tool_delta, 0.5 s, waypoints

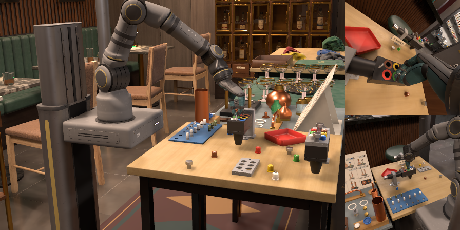R 209 372 1436, 0 100 0, 61 0 -79, 5, tips 13 30 105, 20 47 106, 6 48 106. Base. Camera 488, -1 25 97, 100 3 0

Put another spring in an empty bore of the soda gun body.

R500500502500500500506t500497500i500504500m500503500
